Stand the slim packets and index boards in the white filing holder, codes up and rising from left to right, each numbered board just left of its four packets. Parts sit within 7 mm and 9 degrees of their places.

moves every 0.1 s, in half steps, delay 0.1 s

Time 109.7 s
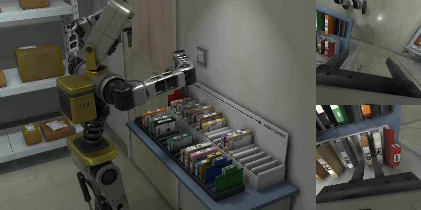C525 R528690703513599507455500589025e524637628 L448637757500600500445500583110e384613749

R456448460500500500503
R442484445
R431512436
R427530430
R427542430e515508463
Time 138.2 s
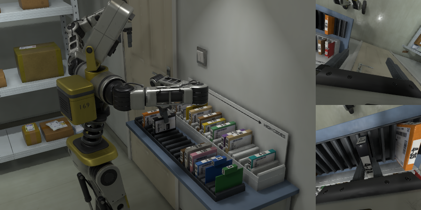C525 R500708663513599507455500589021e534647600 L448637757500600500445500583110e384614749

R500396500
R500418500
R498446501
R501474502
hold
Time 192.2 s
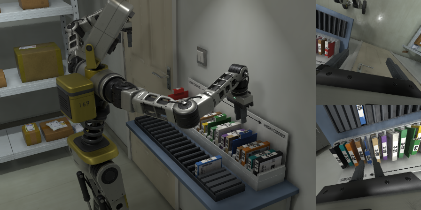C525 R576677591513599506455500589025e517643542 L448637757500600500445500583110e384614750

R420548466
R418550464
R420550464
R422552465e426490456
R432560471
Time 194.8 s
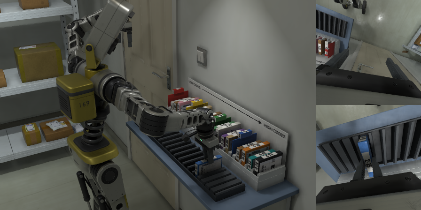C525 R543711576513599506455500589020e489638521 L448637757500600500445500583110e384614750

R500410500e483506492
R500420500
R500446500
R500474500
hold
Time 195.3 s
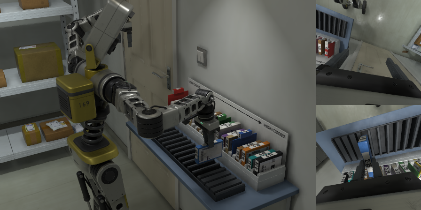C525 R543694576513599506455500589020e486639520 L448637757500600500445500583110e384614750

hold
hold
R495496514
R488490532
R481484559
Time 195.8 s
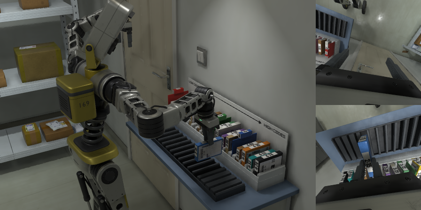C525 R542692579513599506455500589020e488639521 L448637757500600500445500583110e384614750

R474478581
R469476593
R466474596
R466472598
R468472598
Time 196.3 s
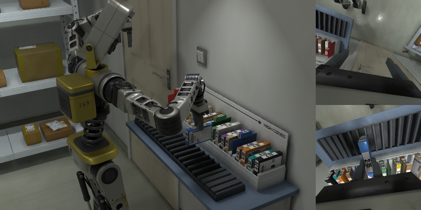C525 R534685603513599506455501589020e506642532 L448637757500600500445500583110e384614750

R468474598
R468474598e580500588
R471474599e574492598
R477472599e561490604
R487472599
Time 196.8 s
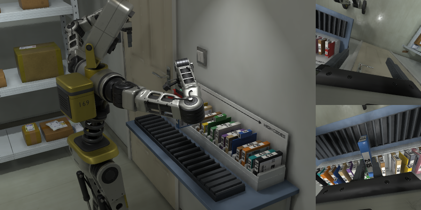C525 R525678630513599506455501589020e527642557 L448637757500600500445500583110e384613750

R500470599
R519472592e526466588
R540476580e514466569
R565482563e508482554
R580492551e506494544
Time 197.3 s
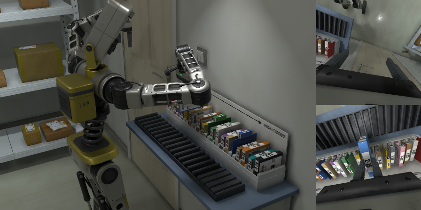C525 R533671653512599505455501589020e534636581 L448637757500600500445500583110e384614750

R581514540502500499500
R571540535
R554568523
R537586513
R520594505
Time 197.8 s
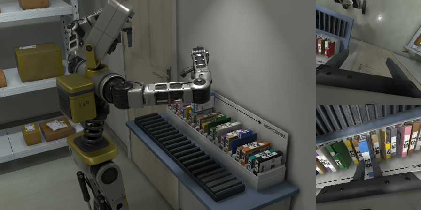C525 R549683662512599506455500589020e534642588 L448637757500600500445500583110e384614750

R508592500
R502580499
R499566498
R499546498
R499528498
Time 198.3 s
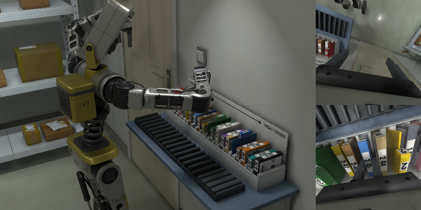C525 R550703662513599506455500589020e534651587 L448637757500600500445500583110e384614750

R500512500
hold
hold
R500502500500500500514
R500502500500500500505
R500500500
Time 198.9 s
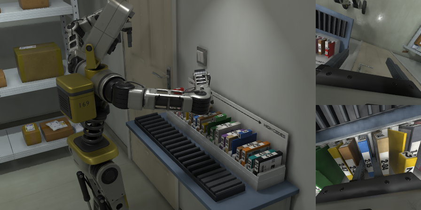C525 R550704662513599507455500589034e534651587 L448637757500600500445500583110e384614750

R500482500
R500460500
R500432500
R498412499
R488414493
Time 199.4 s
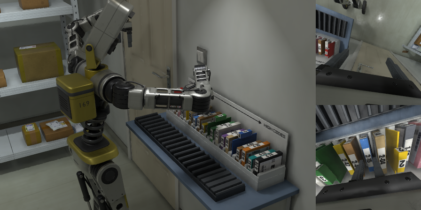C525 R550694662513599506455500589025e534646587 L448637757500600500445500583110e384614750

R473426484500500500540
R451440472500500500540
R429454459500500500540e496478462
R417466452500500500540e494482456
R413476447499500502540e493486458
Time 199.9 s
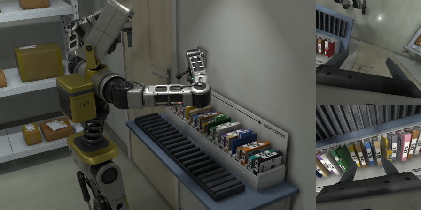C525 R537676654513599507455500589083e534640580 L448637757500600500445500583110e384614750

R411482447
R412484449e491480467
R412484451e491470465
R417484454e491474475
R436490463e494484485
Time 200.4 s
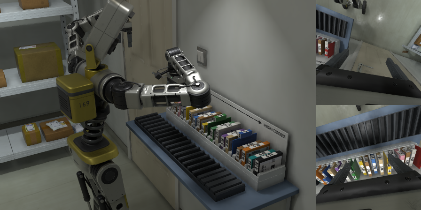C525 R516672641513599507455500589109e532635572 L448637757500600500445500583110e384614750

R461494477
R481496491
hold
hold
hold
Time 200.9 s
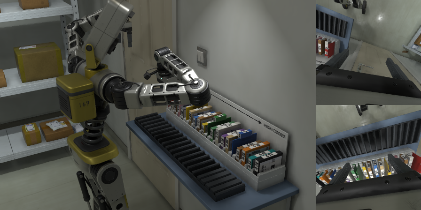C525 R506670636512599506455500589109e531633570 L448637757500600500445500583110e384613750

R500502500
hold
hold
hold
hold
hold
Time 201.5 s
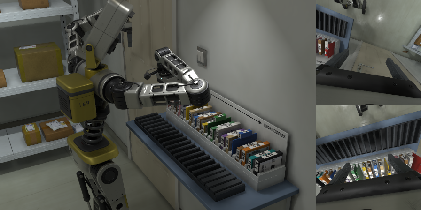C525 R506670636512599506455500589109e531633570 L448637757500600500445500583110e384613750

hold
hold
hold
hold
hold
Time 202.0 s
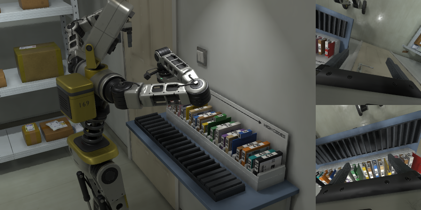C525 R506670636512599506455500589109e531633570 L448637757500600500445500583110e384613750

done
